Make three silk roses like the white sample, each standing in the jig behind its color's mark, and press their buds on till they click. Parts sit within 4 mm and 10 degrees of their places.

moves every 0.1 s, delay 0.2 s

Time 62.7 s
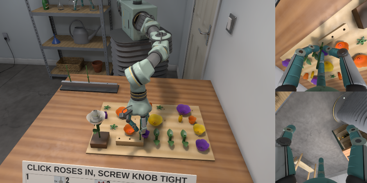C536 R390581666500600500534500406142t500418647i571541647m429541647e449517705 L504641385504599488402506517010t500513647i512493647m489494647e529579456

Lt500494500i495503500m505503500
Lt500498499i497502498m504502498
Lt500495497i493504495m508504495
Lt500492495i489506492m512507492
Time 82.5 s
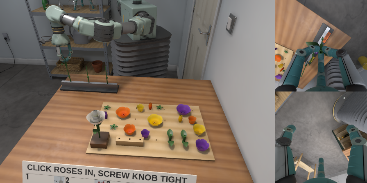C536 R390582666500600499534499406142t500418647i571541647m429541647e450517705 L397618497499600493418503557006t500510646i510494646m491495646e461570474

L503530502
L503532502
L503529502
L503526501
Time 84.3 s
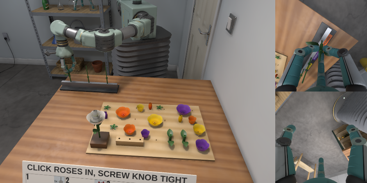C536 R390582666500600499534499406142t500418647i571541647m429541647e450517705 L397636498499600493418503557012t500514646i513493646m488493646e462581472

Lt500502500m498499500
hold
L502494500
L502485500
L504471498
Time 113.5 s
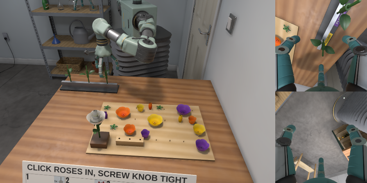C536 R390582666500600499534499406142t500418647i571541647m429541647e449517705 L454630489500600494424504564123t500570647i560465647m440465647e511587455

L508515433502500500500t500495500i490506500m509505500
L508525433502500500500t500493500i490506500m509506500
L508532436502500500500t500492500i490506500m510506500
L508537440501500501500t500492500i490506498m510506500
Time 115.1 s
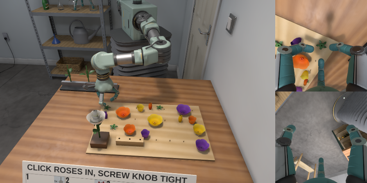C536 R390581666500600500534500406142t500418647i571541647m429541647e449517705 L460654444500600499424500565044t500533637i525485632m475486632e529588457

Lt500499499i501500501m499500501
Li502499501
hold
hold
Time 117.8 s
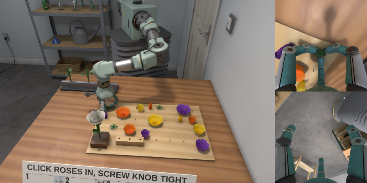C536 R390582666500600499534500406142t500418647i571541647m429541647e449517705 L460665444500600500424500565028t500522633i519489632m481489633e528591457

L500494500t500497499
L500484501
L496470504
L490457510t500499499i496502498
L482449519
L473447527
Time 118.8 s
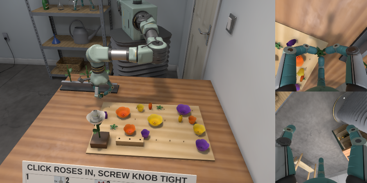C536 R390581666500600500534500406142t500418647i571541647m429541647e449517705 L452646451500600500424500565025t500521632i518490632m483491632e522589456

L455467545
L454470546
L454473546
L453475547
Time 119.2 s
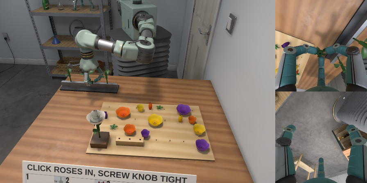C536 R390582666500600500534500406142t500418647i571541647m429541647e449517705 L438635465500600500424500565025t500521632i518490632m483491632e507588456

L453477547i497503499m504500499
L452478547
L453481547
L455484546
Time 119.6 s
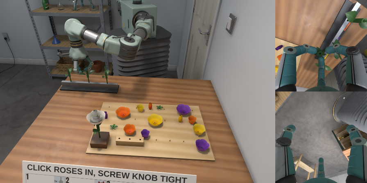C536 R390582666500600500534500406142t500418647i571541647m429541647e449517705 L423627479500600500424500565025t500521632i518490632m483491632e488585460

L460489541
L469495532e463492522
L480499521e477493515
Le488495508
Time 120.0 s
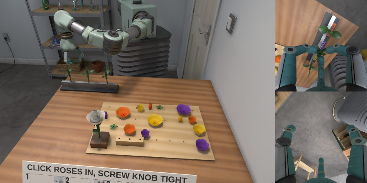C536 R390582666500600500534500406142t500418647i571541647m429541647e449517705 L409622492500600500424500565025t500522632i518490632m484491632e470581467

L497500504500500501500
hold
hold
hold
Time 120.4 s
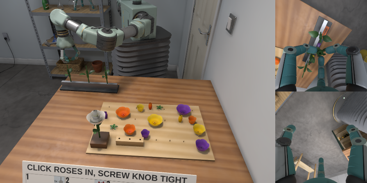C536 R390582666500600499534499406142t500418647i571541647m429541647e450517705 L402621499500600500424500565025t500522632i518490632m484491632e464579471

hold
hold
L502499499
hold
hold
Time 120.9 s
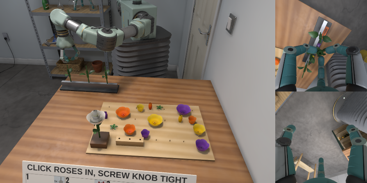C536 R390582666500600499534499406142t500418647i571541647m429541647e450517705 L402622499500600500424500565025t500522632i518490632m484491632e464579471

L502499499
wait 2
L496500499502500498500
L490501497504500497500
L487505497505500495500
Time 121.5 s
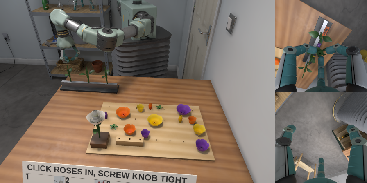C536 R390582666500600499534499406142t500418647i571541647m429541647e450517705 L402622499500600500424500565025t500522632i518490632m484491632e465579471

L489509497505500496500
L494511498503500497500
L498511499
L500509499
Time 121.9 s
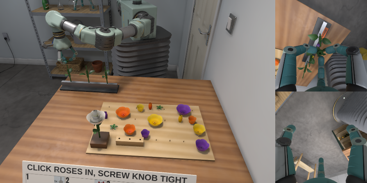C536 R390582666500600499534499406142t500418647i571541647m429541647e450517705 L399623498504600505424500565025t500522632i518490632m484491632e461579473

L501510500
L501513500
L501517500t500499500i496503497m502500498
L501520500
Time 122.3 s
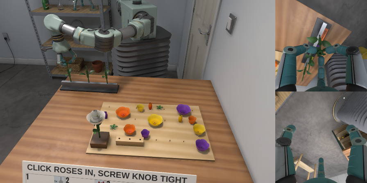C536 R390582666500600499534499406142t500418647i571541647m429541647e450517705 L398627498505600506424500565025t500522632i518490632m484491632e461581473

L501520500
L501514500
hold
hold
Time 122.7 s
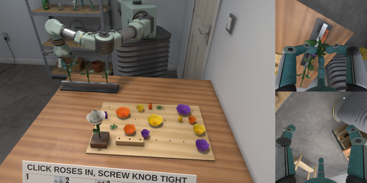C536 R390582666500600499534499406142t500418647i571541647m429541647e450517705 L398633498506600506424500565025t500522632i518491631m483491632e461585473

hold
hold
Li498501500m501500500
Lt500499500i499500500m501500500
Lt500502500i501499500m499499500
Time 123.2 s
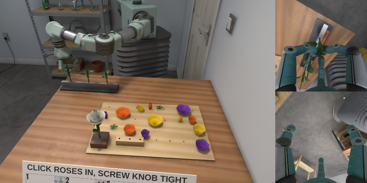C536 R390582666500600499534499406142t500418647i571541647m429541647e450517705 L398635498505600506424500564025t500522632i518491631m483491631e461587473

Lt500503500i503499500m497498500
Lt500505500i504498500m496497500
Lt500508500i507496500m492495500
Li506496500m493495500
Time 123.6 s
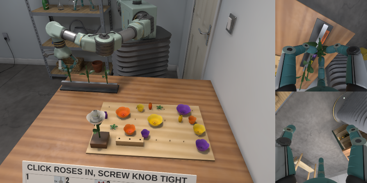C536 R390582666500600499534499406142t500418647i571541647m429541647e450517705 L398635498505600506424500565029t500524633i520490632m482490632e461587473

Li505496501m494496501
hold
hold
L502494500
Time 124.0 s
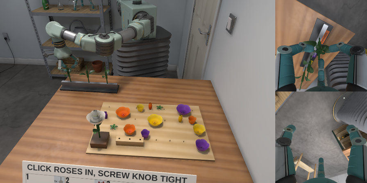C536 R390582666500600499534499406142t500418647i571541647m429541647e450517705 L398635498505600506424500565044t500531633i526486632m474485632e461587473

L502484500
L510473497e504487496
L524464491500499500500e515484489
L540464484e530484480
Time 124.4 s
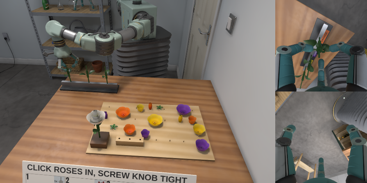C536 R390582666500600499534499406142t500418647i571541647m429541647e450517705 L398634498505600506424500565046t500531633i527485633m473485633e461586473

L554471478500498500500
L563481474499498500500
L567490473499498500500
L568495472499498500500
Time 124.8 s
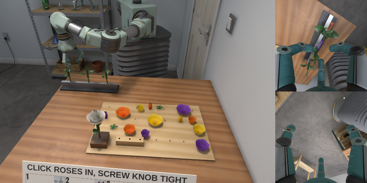C536 R390582666500600499534499406142t500418647i571541647m429541647e449516705 L410622493505600506423500563046t500531633i527485633m473485633e469581468

L568499473500498500500
L568502473500497500500
L568505473499497500500
L568507473499497500500
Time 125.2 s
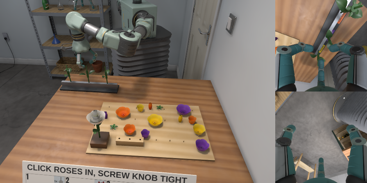C536 R390582666500600499534499406142t500418647i571541647m429541647e449516705 L431621484504600505421500562046t500531633i527485633m473485633e490580459

L567508473499497500500
L567509473499497501500
L567511474
L567512474499497501500
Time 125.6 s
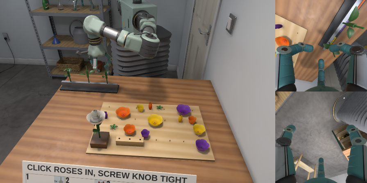C536 R390582666500600499534499406142t500418647i571541647m429541647e449516705 L453623476503600504419500559046t500531633i527485633m473485633e514581455

L567514474499497500500
L566514474499497500500e571498521
L566515474499497500500e568499525
L565517474e564497529
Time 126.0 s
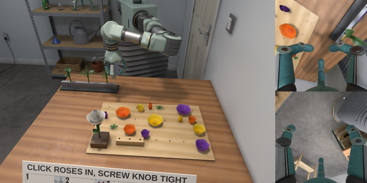C536 R390581666500600499534499406142t500418647i571541647m429541647e449516705 L474628467502600503417500556046t500531633i527485633m473485633e539581459

L565518475499497501500e562495533
L565520475e555494534
L565521475498497501500e552496536
L564523475e545497535
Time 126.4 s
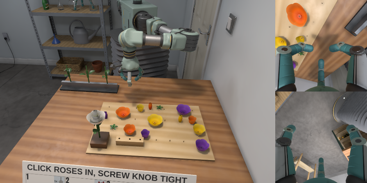C536 R390581666500600500534500406142t500418647i571541647m429541647e449517705 L495634458501600502416500554046t500531633i527485633m473485633e561580468

L563525475498498501500e540500534
L560529477499498500500e533503530
L556532478499498500500
L546532482
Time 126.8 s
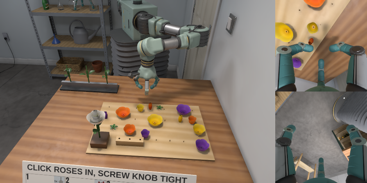C536 R390582666500600499534500406142t500418647i571541647m429541647e449517705 L515642450500600501415500552046t500531633i527485633m473485633e577579479

L533530487499499500500
L519522493
hold
L503504500
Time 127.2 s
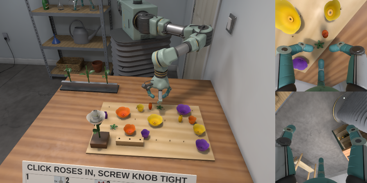C536 R390581666500600500534500406142t500418647i571541647m429541647e449517705 L529652444500600500414500551046t500531633i527485633m473485633e584580486

hold
hold
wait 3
L500498502
hold
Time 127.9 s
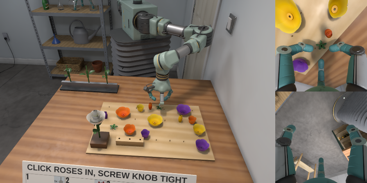C536 R390581666500600500534500406142t500418647i571541647m429541647e449517705 L531654444500600500414500550046t500531633i527485633m473485633e584581487

hold
L500499501
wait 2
L501506501
L501514501
Re501500500 L502523501e499512498
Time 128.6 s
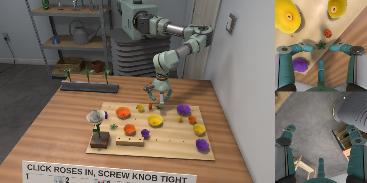C536 R390581666500600500534500406142t500418647i571541647m429541647e449517705 L530654444500600500414500550046t500531633i527485633m473485633e584581487

L501527501e498514498
L501524501e499514499
L501519501
hold
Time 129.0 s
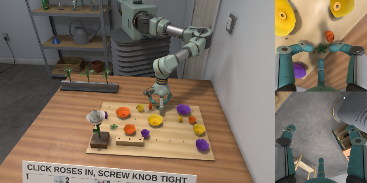C536 R390582666500600499534500406142t500418647i571541647m429541647e449517705 L530662444500600500414500550046t500531633i527485633m473485633e584584486

hold
hold
hold
hold
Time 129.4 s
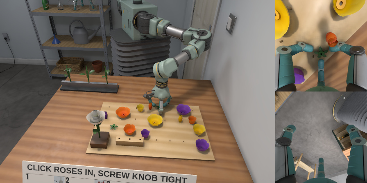C536 R390581666500600500534500406142t500418647i571541647m429541647e449517704 L531665444500600500414500550046t500531633i527485632m473485632e583586486

Lt500496500i496502500m504502500
hold
Li496502500
L500500501t500495500i496502500m504502500
Lt500495500i496502500m504502500
Li496502500m504502500
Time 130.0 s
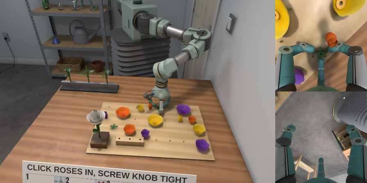C536 R390582666500600500534500406142t500418647i571541647m429541647e449517704 L531665444500600500414500550039t500528632i524486632m477486632e583586486

Lt500497500i496502500m504502500
Lt500497500i496502500m504502500
Li496502501m504502501
Lt500501500i499500500m501501500
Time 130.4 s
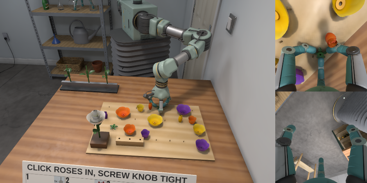C536 R390582666500600500534500406142t500418647i571541647m429541647e449517705 L530665444500600500414500550029t500523632i519489632m481489632e583586486

Lt500500499i497502498m503502498
hold
L501495500
L500485501i498500499
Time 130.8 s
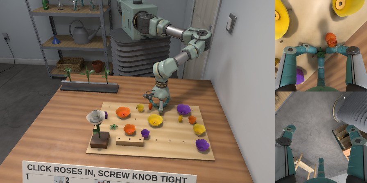C536 R390582666500600499534500406142t500418647i571541647m429541647e449517704 L530665444500600500414500550027t500522632i518490632m482489632e583586486

L496472503m502501499
L488458508t500497499i498500499m503502499
L477452514e495485495
L465451520e489488489
